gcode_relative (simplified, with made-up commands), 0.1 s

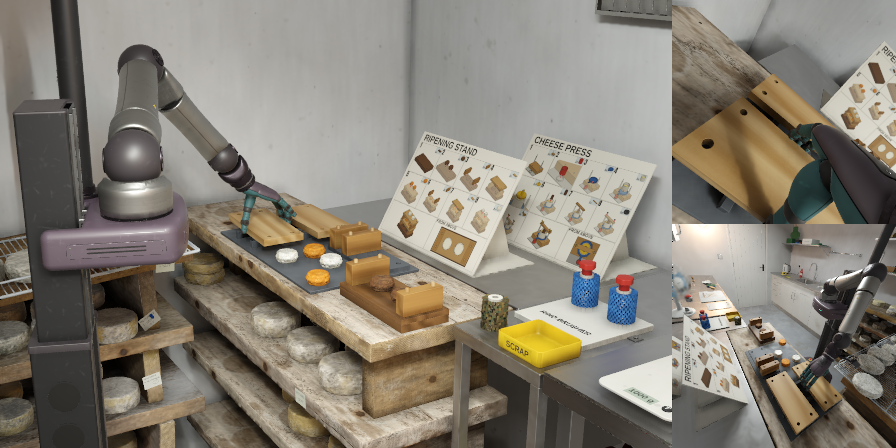R 359 552 46, 3 1 -100, 92 39 3, 96, tips 11 -16 121, 21 107 122, 3 105 123, -14 103 121, -28 115 94. Base. Camera 156 -1744 768, 16 94 -30, 99 -17 0

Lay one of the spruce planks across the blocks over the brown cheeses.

G91 G1 X6.9 Y-16.1 Z6.3 A0.0 B0.0 C0.0 S91.3
